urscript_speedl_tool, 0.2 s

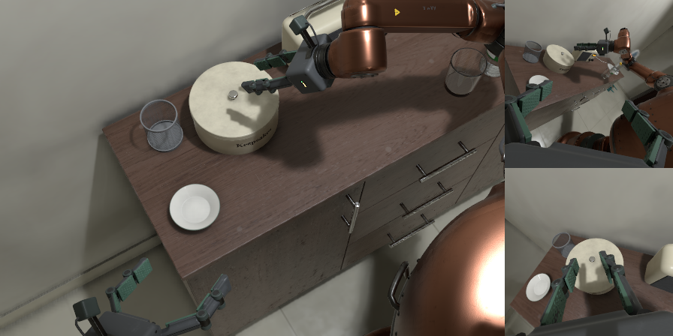R -30 1043 736, -69 65 32, 42 0 91, 48. L -138 917 289, 46 39 80, 87 -38 -31, 138. Camera 1255, -4 89 45, 100 4 0

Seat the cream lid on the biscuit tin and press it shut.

halt
